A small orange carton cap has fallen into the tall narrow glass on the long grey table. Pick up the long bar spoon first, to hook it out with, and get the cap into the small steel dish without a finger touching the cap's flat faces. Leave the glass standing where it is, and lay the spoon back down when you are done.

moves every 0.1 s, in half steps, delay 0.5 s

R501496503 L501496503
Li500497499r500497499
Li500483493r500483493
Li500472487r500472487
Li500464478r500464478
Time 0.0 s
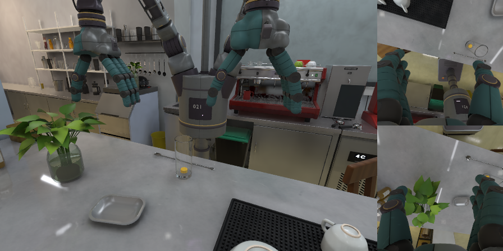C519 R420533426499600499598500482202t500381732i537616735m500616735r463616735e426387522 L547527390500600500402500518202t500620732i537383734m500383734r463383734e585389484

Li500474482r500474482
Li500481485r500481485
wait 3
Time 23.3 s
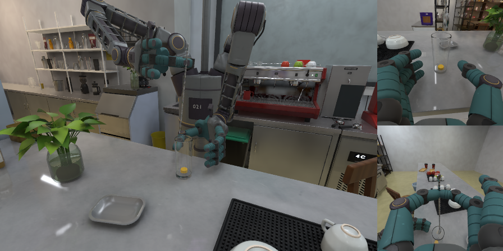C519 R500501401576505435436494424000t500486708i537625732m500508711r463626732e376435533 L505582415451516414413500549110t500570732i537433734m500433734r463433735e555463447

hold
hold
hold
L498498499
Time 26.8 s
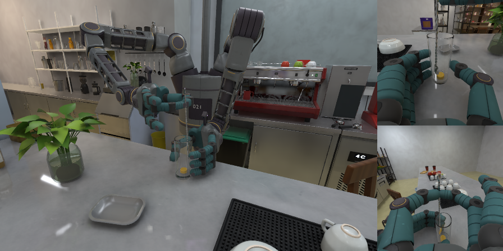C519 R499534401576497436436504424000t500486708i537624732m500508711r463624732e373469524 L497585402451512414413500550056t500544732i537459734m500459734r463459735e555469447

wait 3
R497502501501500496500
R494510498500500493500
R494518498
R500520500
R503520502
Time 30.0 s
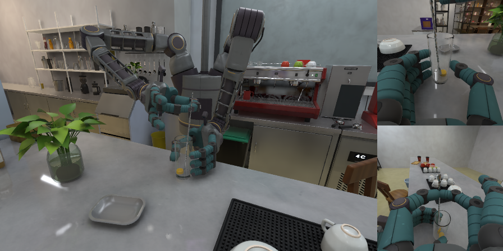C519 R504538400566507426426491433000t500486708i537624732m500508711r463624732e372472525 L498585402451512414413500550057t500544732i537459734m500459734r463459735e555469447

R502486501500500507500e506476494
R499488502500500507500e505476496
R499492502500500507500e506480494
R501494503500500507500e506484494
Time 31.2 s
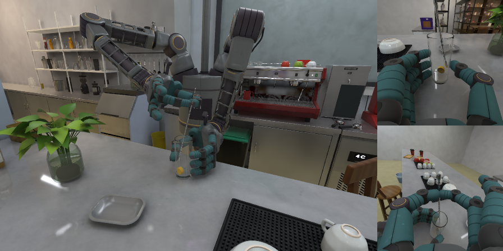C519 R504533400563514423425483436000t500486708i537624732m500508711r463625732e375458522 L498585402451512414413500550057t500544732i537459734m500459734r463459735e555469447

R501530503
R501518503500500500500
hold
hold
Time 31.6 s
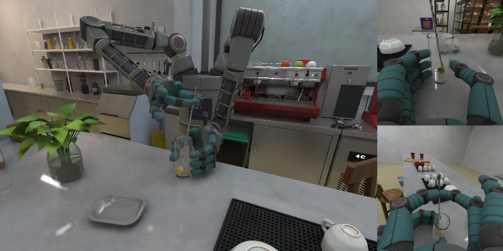C519 R505535400563510423424488436000t500486708i537624732m500508711r463624732e374465522 L498585402451512414413500550057t500544732i537459734m500459734r463459735e555469447

hold
R507494504500492500500
R507494504500484500500
R504496505501478503500e491516513 Le500500500
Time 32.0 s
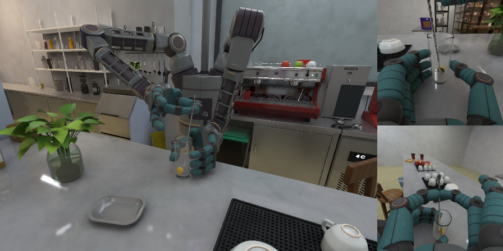C519 R505540400564509423424489436000t500486708i537624732m500508711r463624732e373472523 L497585402451512414413500550057t500544732i537459734m500459734r463459735e555469447

R504498505499476504500e501492498
R504498505499474504500e518456473
R506500506501468503500m500476482e539420444
R506496506501464503500e557406428
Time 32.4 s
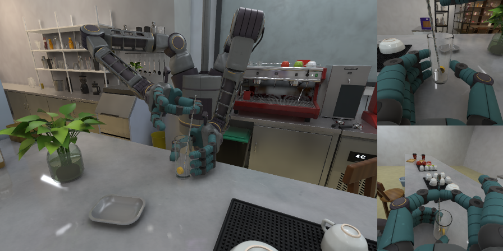C519 R506539401566509426426489433000t500486708i537624732m500508711r463625732e373472523 L498585402451512414413500550057t500544732i537459734m500459734r463459735e555469447

R504494508501462503500e564420425
R501496510501462503500e565444428
R498494511499460502500 L503496502
R498496511499460502500
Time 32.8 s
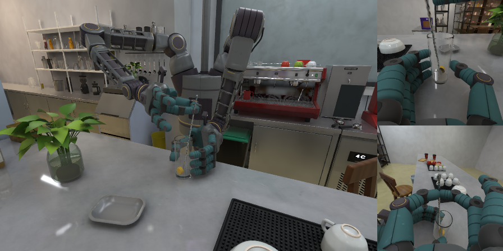C519 R506540402580511440442487420000t500486708i537624732m500508711r463625732e375466521 L497585402451512414413500549057t500544732i537459734m500459734r463459735e555469447

R497496508500462500500
R497496508500464500500
R500496507500472500500
R501494506500480500500
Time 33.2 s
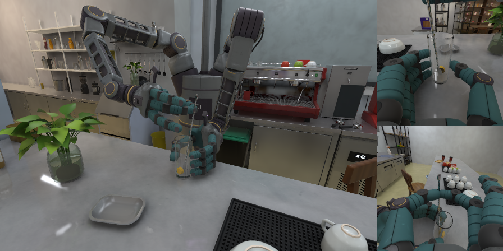C519 R506540404593511464465486407000t500486708i537624732m500508711r463625732e386453508 L498585402451512414413500550057t500544732i537459734m500459734r463459735e555468447

hold
hold
R502496504
hold
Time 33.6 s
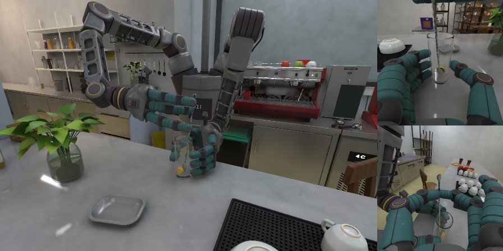C519 R505540407599512488489487401000t500486708i537624732m500508711r463625732e396454498 L498585402451512414413500549057t500544732i537459734m500459734r463459735e555468447

R501498503499498502500
R499502502499496502500
R501506503498494503500
R506506506493494507500
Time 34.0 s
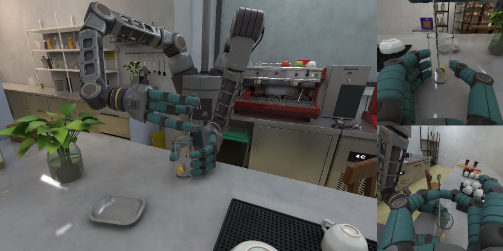C519 R505540407599512492494487401000t500486708i537624732m500508711r463625732e397455496 L498585402451512414413500550057t500544732i537459734m500459734r463459735e555469447

R511504509490498508500
R508502510492500509500
R502500508493500507500
R499500504497500505500
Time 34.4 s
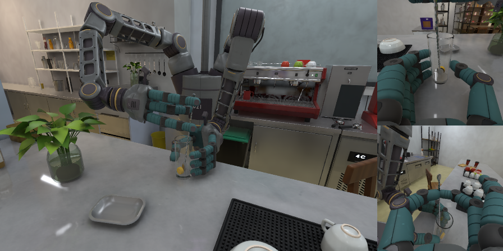C519 R505541407599513494496486401000t500486708i537624732m500508711r463625732e398455495 L498585402451512414413500550057t500544732i537459734m500459734r463459735e555469447

R501500503498500503500
hold
hold
R502494501
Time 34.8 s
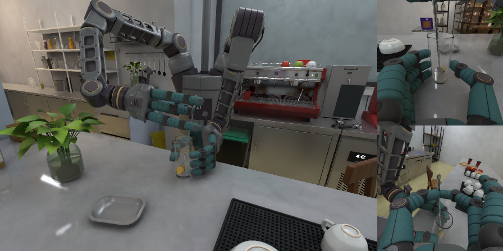C519 R506542409598518495498479402000t500486708i537624732m500508711r463625732e399452495 L498585402451512414413500550057t500544732i537459734m500459734r463459735e555469447

R503488502499500502500
R505482503498500503500
R505482503
R503492502
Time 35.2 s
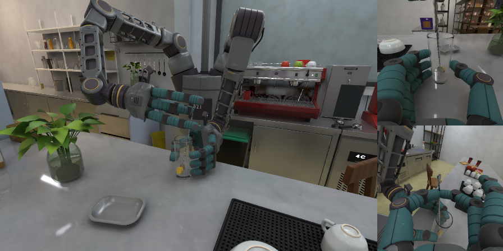C519 R506542409598519495499479402000t500486708i537624732m500508711r463625732e399451496 L497585402451512414413500550057t500544732i537459734m500459734r463459735e555469447

R500504500
R498510499
R498510499
hold
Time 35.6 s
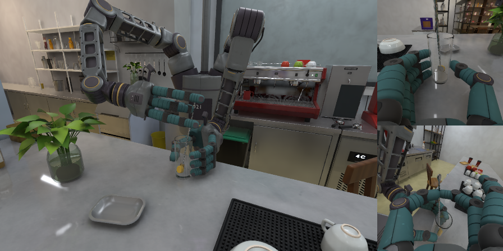C519 R506540409598519494499478402000t500486708i537624732m500508711r463625732e399450496 L498585402451512414413500550057t500544732i537459734m500459734r463459735e555468447

hold
hold
R500494500502502497500
R498490499506502494500
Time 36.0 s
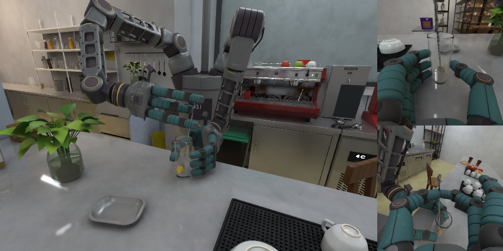C519 R506542409598520495499478402000t500486708i537624732m500508711r463625732e399450496 L498585402451512414413500550057t500544732i537459734m500459734r463459735e555469447

R495488497508500491500
R493490496509500489500
R497494498
hold
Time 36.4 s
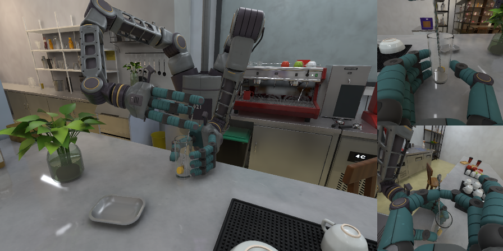C519 R506542408598519494498479402000t500486708i537624732m500508711r463625732e399451496 L498585402451512414413500550057t500544732i537459734m500459734r463459735e555469447

hold
R503496502500500500500
R503496502
R503498502
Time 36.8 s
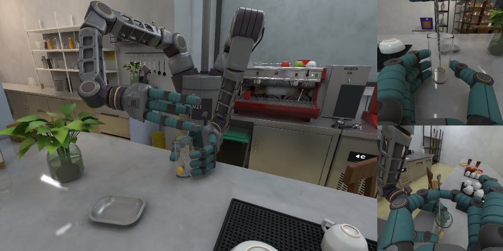C519 R504540407599513495497485401000t500486708i537624732m500508711r463625732e399455495 L498585402451512414413500550057t500544732i537459734m500459734r463459735e555468447

R504502505498498499500
R506506506497494501500
R507506504
R506504502498498503500
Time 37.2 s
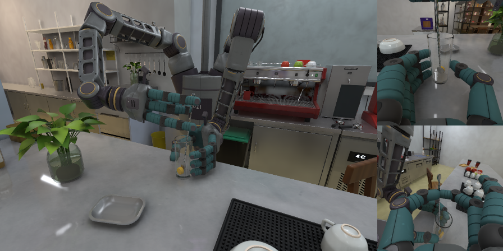C519 R504540407599513495497485401000t500486708i537624732m500508711r463625732e399455495 L498585402451512414413500550057t500544732i537459734m500459734r463459735e555469447

R506504506497500505500
R504504508496500507500
R504504508494500506500
R503504507494500506500t500511494m500476481
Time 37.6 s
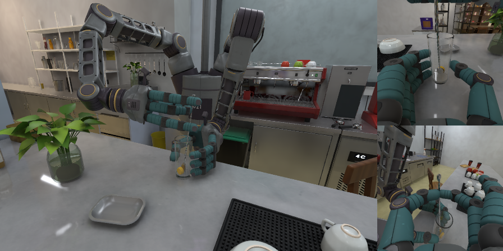C519 R505541408599513497499484401000t500486708i537624732m500508711r463625732e399456494 L498585402451512414413500549057t500544732i537459734m500459734r463459735e555469447

hold
R499504502498502503500
hold
hold
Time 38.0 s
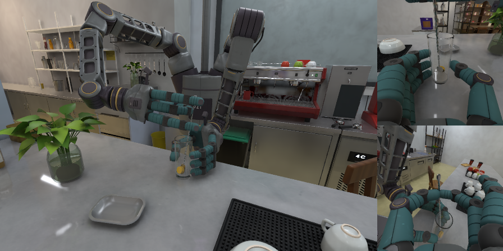C519 R506542408599516497500481402000t500486708i537624732m500508711r463625732e400455494 L498585402451512414413500550057t500544732i537459734m500459734r463459735e555469447

R502496501499500502500
R504490501498502503500
R504484501
R504482505
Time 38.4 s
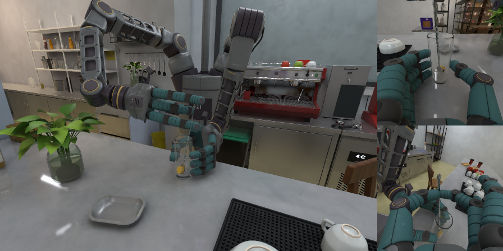C519 R506542409598518496500478402000t500486708i537624732m500508711r463625732e399453495 L498585402451512414413500550057t500544732i537459734m500459734r463459735e555469447

R501490503
R497502501
R496510499
R494510501
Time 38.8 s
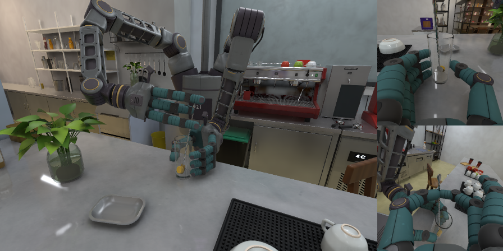C519 R506541409598519495500477403000t500486708i537624732m500508711r463625732e399452495 L498585402451512414413500550057t500544732i537459734m500459734r463459735e555468447

hold
R501500503
hold
hold
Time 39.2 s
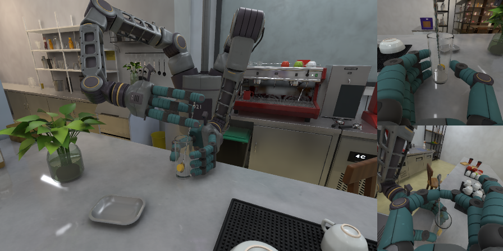C519 R506541409598519495500477403000t500486708i537624732m500508711r463625732e399451496 L498585402451512414413500550057t500544732i537459734m500459734r463459735e555469447

R502490504
R503480507
R508470510498498503500
R512466515494496506500
R513466520490488508500
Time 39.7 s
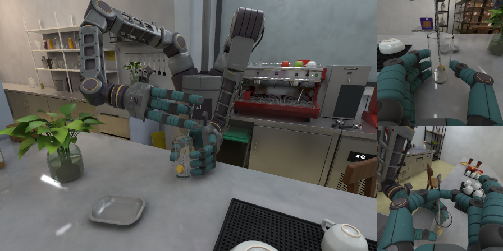C519 R505542409598519495500477403000t500486708i537624732m500508711r463625732e399452495 L498585402451512414413500550057t500544732i537459734m500459734r463459735e555469447

R510468525488476511500
R509472530485470512500
R510478535482468512500
R507482543480468513500
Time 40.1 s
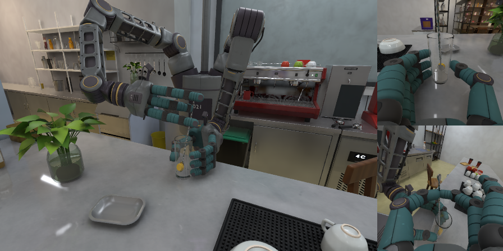C519 R505539409598519495500477403000t500486708i537624732m500508711r463625732e398449497 L498585402451512414413500550057t500544732i537459734m500459734r463459735e555468447

R505484544480470513500
R503490531486480510500
hold
hold
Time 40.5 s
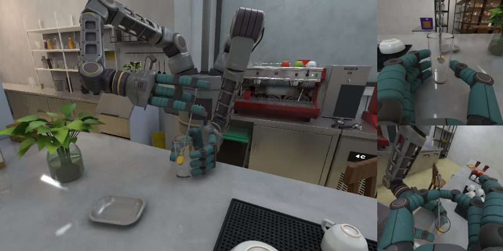C519 R507534415596526508517468407000t500486708i537624732m500508711r463625732e403441495 L498585402451512414413500550057t500544732i537459734m500459734r463459735e555469447

hold
hold
R501496513492494502500
R499496523486488503500
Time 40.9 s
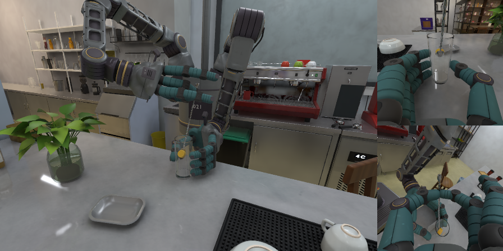C519 R507532422592534520533460415000t500486708i537624732m500508711r463625732e406436495 L498585402451512414413500550057t500544732i537459734m500459734r463459735e555469447

R500496529484484506500
R497498529486484507500
R497498529484484506500
R494500527484484506500
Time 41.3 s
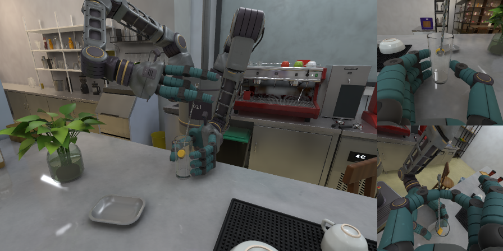C519 R507532423591535521535460415000t500486708i537624732m500508711r463625732e407436495 L498585402451512414413500550057t500544732i537459734m500459734r463459735e555468447

R492500526485484505500
R493502529485484505500
R491504528483484503500
R490506527483484503500
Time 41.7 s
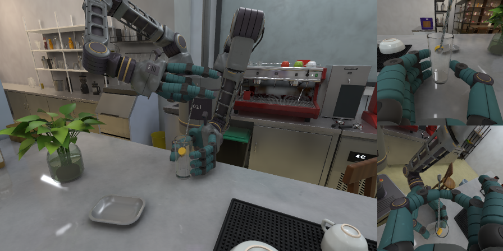C519 R506532428588540526545453424000t500486708i537624732m500508711r463625732e407433496 L498585402451512414413500550057t500544732i537459734m500459734r463459735e555469447

R487508527483484503500
R488508526483486503500
R493504517489490502500
hold
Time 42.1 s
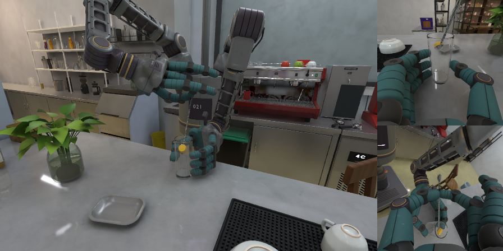C519 R504533433584545530553447433000t500486708i537624732m500508711r463625732e408430497 L498585402451512414413500550057t500544732i537459734m500459734r463459735e555469447

hold
hold
R503504509493500503500e503492502
R505510518485500505500e497480515
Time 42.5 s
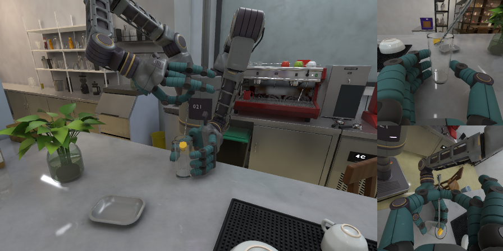C519 R501536438579551533560440447000t500486708i537624732m500508711r463625732e407428499 L498585402451512414413500550057t500544732i537459734m500459734r463459735e555469447

R506512523481502504500e492476523
R505512522481502504500
R504514519481500504500m500475480
R502516518481500504500
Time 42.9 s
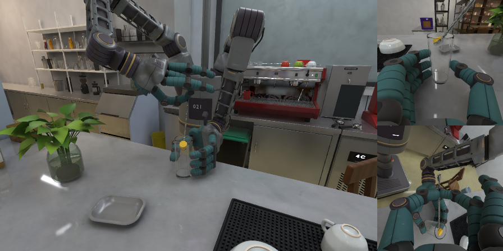C519 R501536439579551534561440448000t500486708i537624732m500508711r463625732e407428499 L498585402451512414413500550057t500544732i537459734m500459734r463459735e555469447

R502518518482500502500
R502518518482500502500
R503518517483500503500
R503516514483500503500
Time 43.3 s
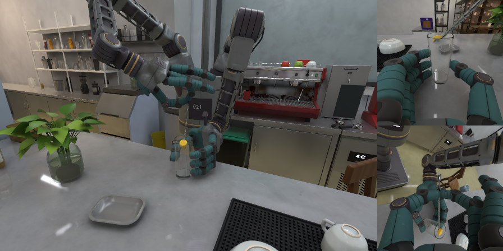C519 R502540442578557527562435456000t500486708i537624732m500508711r463625732e405422505 L498585402451512414413500550057t500544732i537459734m500459734r463459735e555469447

R503514514484500502500
R501514513484500502500
R501508510
hold
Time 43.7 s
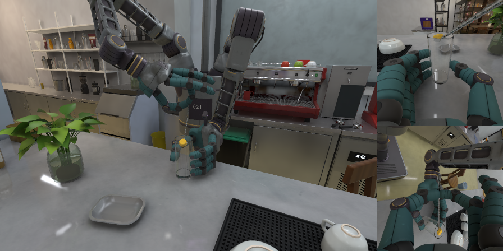C519 R502544445577560520563432463000t500486708i537624732m500508711r463625732e402420508 L498585402451512414413500550057t500544732i537459734m500459734r463459735e555468447

hold
hold
R502504504494500501500
R503512507489500502500
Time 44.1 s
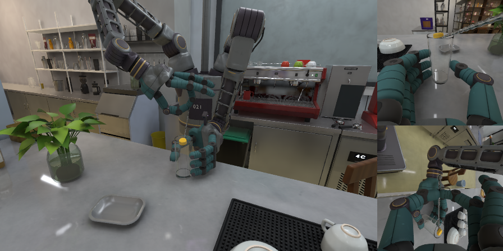C519 R502548447576563514564429471000t500486708i537624732m500508711r463625732e400419512 L498585402451512414413500550057t500544732i537459734m500459734r463459735e555468447

R502516511487500501500
R502516511487500501500
R502516508487500501500
R502514508487500501500
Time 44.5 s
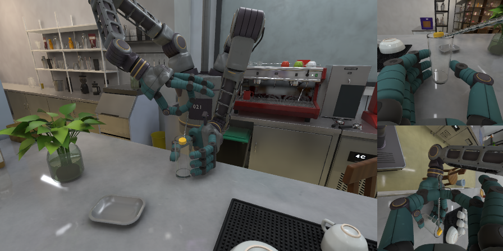C519 R502548448576563513564429471000t500486708i537624732m500508711r463625732e399419512 L498585402451512414413500550057t500544732i537459734m500459734r463459735e555468447

R503512507489502502500
R502512508489500502500
R503512507489500502500
R501512506490500501500
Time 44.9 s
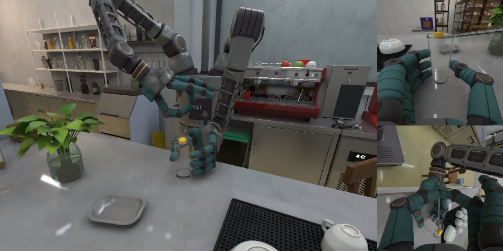C519 R502552449576565508565427478000t500486708i537624732m500508711r463625732e396420515 L498585402451512414413500550057t500544732i537459734m500459734r463459735e555468447

R502508504
R501500503497500501500
hold
hold
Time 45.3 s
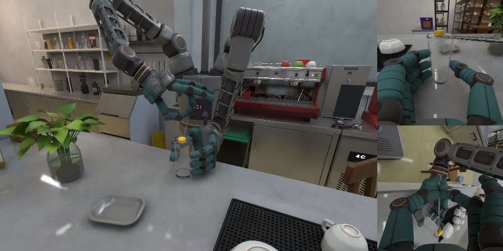C519 R502555450575566503565426482000t500486708i537624732m500508711r463625732e394420517 L498585402451512414413500550057t500544732i537459734m500459734r463459735e555468447

R501504506496498499500
R498510506491498499500
R498512506488498500500
R501508506487500501500
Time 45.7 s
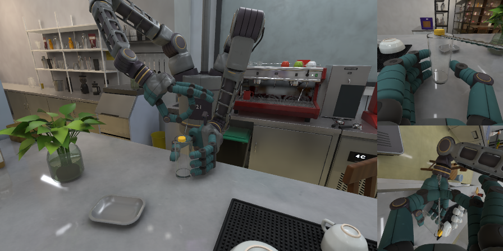C519 R502557450575566500565426486000t500486708i537624732m500508711r463625732e393422518 L498585402451512414413500550057t500544732i537459734m500459734r463459735e555468447

R502502504487500501500
R502496504490500501500
R502488504493500500500
R503486502
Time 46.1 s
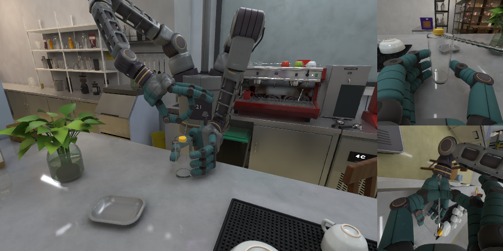C519 R502559451575566498565425489000t500486708i537624732m500508711r463625732e390424519 L498585402451512414413500550057t500544732i537459734m500459734r463459735e555468447

R502488504
hold
hold
hold
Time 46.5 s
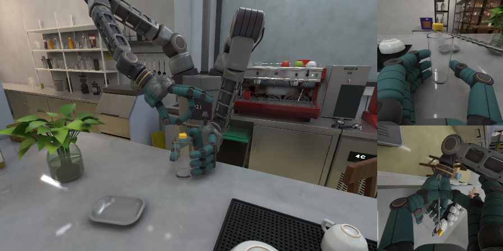C519 R502560451575566494566425495000t500486708i537624732m500508711r463625732e388425521 L498585402451512414413500550057t500544732i537459734m500459734r463459735e555469447

R502494494499504502500 Lt500495499i500502500m500502500r500503499
R502488487499508502500 Lt500501500i500501500m500501500r500501500
R501482477500514500500 Li500499500m500499500r500499500
R500478467500520500500 Lt500501500i500498500m500498500r500498500
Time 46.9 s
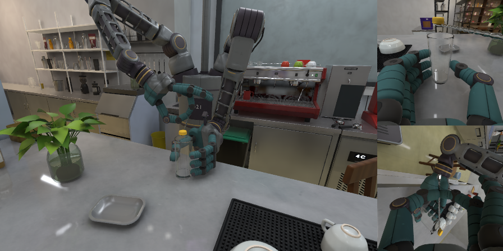C519 R502558451575566493566425496000t500486708i537624732m500508711r463625732e388424523 L498585402451512414413500550057t500544732i537459734m500459734r463459735e555469447

R501472455500524500500 L504496508t500502500i500497500m500497500r500497500
R505468446497528501500 L508494513t500503500i500497500m500497500r500497500
R507466435497532501500 L517492528t500509500i500492500m500492500r500491500
R510466430497536501500 L526488541t500513500i500487500m500487500r500487500
R512466427500536500500 L540484555t500517500i500483500m500483500r500483500e507502497
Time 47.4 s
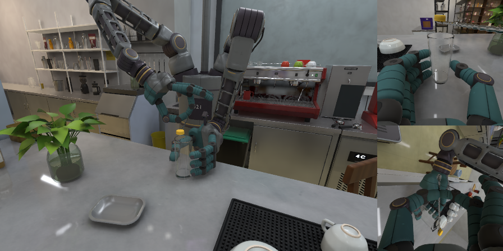C519 R502556447574566487565425491000t500486708i537624732m500508711r463625732e388422524 L498585402451512414413500550059t500546732i537459735m500458734r463458735e555469447

R515468426499536502500 L554480560500500500500
R516470422497536501500 L571476549504500498500
R517476420497536501500 L584474532507500497500t500503500
R518478418497536501500 L594470514508500496500e548448500
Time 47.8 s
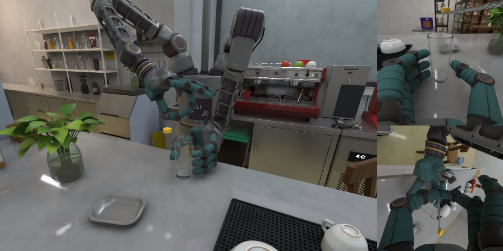C519 R502551434570566472562425477000t500486708i537624732m500508711r463625732e390418524 L500584406451512414413500549071t500551732i537452735m500452735r463452735e556469447

R521482418496536502500 L599470506509500494500e547440505
R520488419496536502500 L604468499509500494500e552432508
R518490418497536501500e543516442 L606466498511500495500e557426511
R519496417499536502500e546522437 L608466499512500493500e556424517
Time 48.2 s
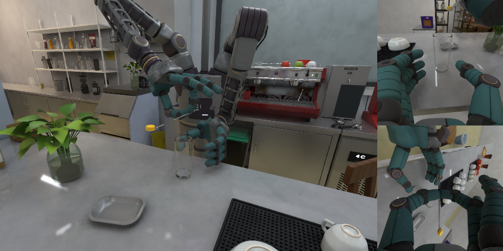C519 R505546420562567458556425463000t500486708i537624732m500508711r463625732e394415521 L509582416451515414413500549098t500564732i537438735m500438735r463438735e559467446

R519500417498536503500e551526433 L607466501510498492500e553422518
R518508418498536503500 L605468500510498492500e549424523
R515512419496536502500 L601468500510498492500e547426526
R512520420496536502500 L600468501512498493500e544424531
